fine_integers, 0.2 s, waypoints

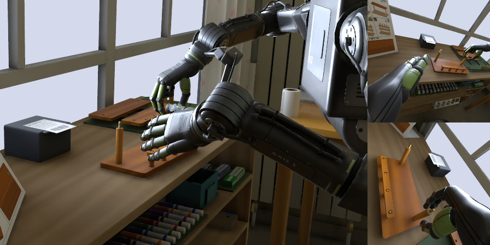R 404 -262 96, 4 1 -100, 94 34 4, 26, tips 15 27 124, 24 68 126, 7 68 125, -10 41 61, -21 39 56. L 335 201 158, -34 -74 -58, -93 37 7, 29, tips 56 -104 74, 27 -143 97, 4 -153 102, -18 -145 97, -39 -122 87. Base. Camera 372 1247 469, 0 -97 -26, -100 -1 6
40417,-26207,9559,17820,25496,439,2584,1472,2713,12381,2389,6760,12554,651,6834,12508,-1027,4116,6130,-2141,3907,5635,33520,20104,15846,12934,-18390,5872,2926,5553,-10392,7441,2677,-14328,9673,422,-15309,10159,-1760,-14523,9740,-3944,-12179,8686,0,0,0

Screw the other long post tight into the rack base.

40593,-26223,9565,10290,29570,722,2551,1473,2729,12386,2385,6698,12558,664,6721,12482,-1024,4093,6397,-2146,3914,5911,33551,20131,15830,12874,-18342,5833,2922,5645,-10278,7565,2689,-14248,9753,422,-15351,10237,-1759,-14496,9683,-3983,-12369,8380,-6,45,1
